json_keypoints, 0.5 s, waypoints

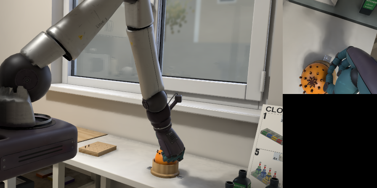R 540 -126 73, 45 49 -75, 5 -85 -52, 0, tips 18 38 106, 19 53 108, 7 44 65, -10 42 57, -22 41 52. Base. Camera -366 -612 410, 82 56 -12, 56 -82 5
{"arm": {"points": [485.2, -183.9, 162.9, 539.1, -117.1, 78.4, 540.0, -134.1, 67.9], "thumb": [17.9, 37.7, 106.5], "index": [19.5, 52.8, 108.2], "middle": [6.7, 44.1, 64.8], "ring": [-10.5, 42.3, 57.4], "little": [-21.8, 41.1, 51.7]}, "base": [0.0, 0.0, 0.000]}

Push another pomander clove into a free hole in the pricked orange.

{"arm": {"points": [487.0, -181.4, 161.9, 540.8, -115.3, 76.8, 541.6, -132.4, 66.4], "thumb": [17.7, 42.7, 104.6], "index": [19.8, 49.1, 105.8], "middle": [6.7, 44.1, 64.7], "ring": [-10.7, 42.5, 57.4], "little": [-21.2, 40.3, 52.2]}, "base": [0.0, 0.1, 0.000]}
